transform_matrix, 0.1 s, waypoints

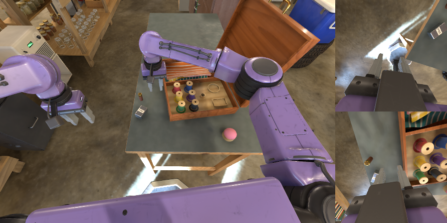R 561 -7 105, -1 0 -100, 2 -100 0, 36. L 389 255 162, 0 0 -100, 2 -100 0, 46. Base. Camera 119 -8 583, 53 -6 -84, -12 -99 0
right matrix: 1.000 0.016 -0.006 0.561 0.016 -1.000 -0.003 -0.007 -0.006 0.003 -1.000 0.105; gripper: 0.036
left matrix: 1.000 0.021 0.000 0.389 0.021 -1.000 0.000 0.255 0.000 0.000 -1.000 0.162; gripper: 0.046
base: 0.000 0.000 0.000

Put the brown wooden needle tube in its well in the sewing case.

right matrix: 1.000 0.016 0.001 0.578 0.016 -1.000 -0.001 0.055 0.001 0.001 -1.000 0.095
left matrix: 1.000 0.013 0.001 0.389 0.013 -1.000 -0.005 0.254 0.000 0.005 -1.000 0.162
